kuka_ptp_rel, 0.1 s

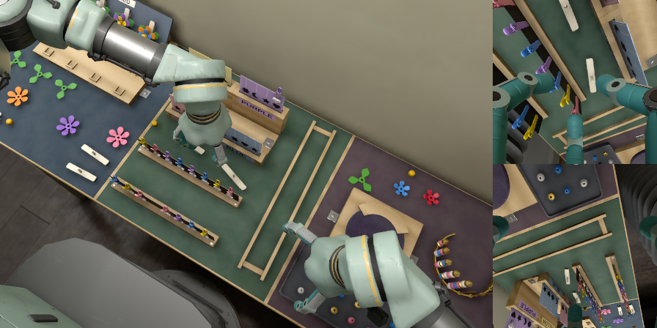R joints 78 59 -75 136 -125 106 94, 365 -219 199, 6 17 -98, -62 78 9, 135, tips 0 -76 146, 65 37 147, -65 38 146. L joints 99 22 -110 102 -111 86 55, 476 73 153, 0 1 -100, 100 2 0, 47, tips 0 32 147, 28 -15 147, -27 -16 147. Torso joints 409. Base. Camera 224 -139 897, 32 16 -93, 51 -86 3

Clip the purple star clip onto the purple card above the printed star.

R: GRIP(135.4)
L: PTP_REL {A1 -1.35, A2 0.72, A3 -0.91, A4 2.37, A5 -2.46, A6 -0.94, A7 2.53}
